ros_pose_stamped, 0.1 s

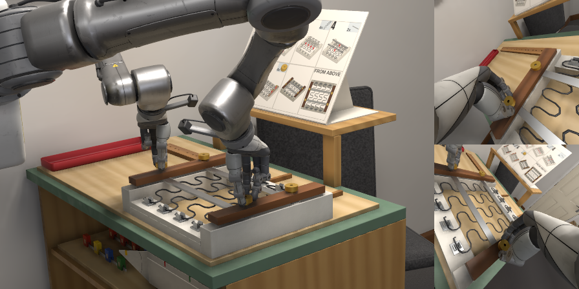R 528 -187 113, 0 1 -100, 88 47 0, 24, tips 15 30 134, 25 70 135, 7 70 135, -11 43 71. L 530 138 113, 0 0 -100, -43 -90 0, 19, tips 15 -30 135, 26 -66 136, 7 -65 135, -11 -47 60. Base. Camera -288 -1266 592, 55 79 -26, 81 -58 -5
right_pose: {position: {x: 0.5281, y: -0.1871, z: 0.1130}, orientation: {x: -0.515, y: -0.857, z: -0.002, w: 0.003}}
right_gripper: {position: 0.0237}
right_thumb: {thumb_x: 0.0152, thumb_y: 0.0302, thumb_z: 0.1341}
right_index: {index_x: 0.0253, index_y: 0.0701, index_z: 0.1351}
right_middle: {middle_x: 0.0067, middle_y: 0.0701, middle_z: 0.1349}
right_ring: {ring_x: -0.0111, ring_y: 0.0433, ring_z: 0.0709}
left_pose: {position: {x: 0.5300, y: 0.1383, z: 0.1125}, orientation: {x: -0.976, y: 0.219, z: 0.001, w: 0.001}}
left_gripper: {position: 0.0192}
left_thumb: {thumb_x: 0.0152, thumb_y: -0.0302, thumb_z: 0.1347}
left_index: {index_x: 0.0257, index_y: -0.0657, index_z: 0.1358}
left_middle: {middle_x: 0.0072, middle_y: -0.0654, middle_z: 0.1349}
left_ring: {ring_x: -0.0107, ring_y: -0.0467, ring_z: 0.0603}
base: {forward: 0.0000, left: 0.0000, turn_left: 0.000}

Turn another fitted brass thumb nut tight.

right_pose: {position: {x: 0.5282, y: -0.1870, z: 0.1131}, orientation: {x: -0.515, y: -0.857, z: -0.002, w: 0.002}}
right_gripper: {position: 0.0231}
right_thumb: {thumb_x: 0.0152, thumb_y: 0.0282, thumb_z: 0.1340}
right_index: {index_x: 0.0253, index_y: 0.0708, index_z: 0.1352}
right_middle: {middle_x: 0.0066, middle_y: 0.0655, middle_z: 0.1349}
right_ring: {ring_x: -0.0111, ring_y: 0.0435, ring_z: 0.0706}
left_pose: {position: {x: 0.5299, y: 0.1385, z: 0.1126}, orientation: {x: -0.976, y: 0.219, z: 0.001, w: 0.000}}
left_gripper: {position: 0.0044}
left_thumb: {thumb_x: 0.0142, thumb_y: -0.0462, thumb_z: 0.1301}
left_index: {index_x: 0.0236, index_y: -0.0557, index_z: 0.1327}
left_middle: {middle_x: 0.0071, middle_y: -0.0607, middle_z: 0.1330}
left_ring: {ring_x: -0.0107, ring_y: -0.0468, ring_z: 0.0603}
base: {forward: -0.0001, left: -0.0001, turn_left: 0.000}
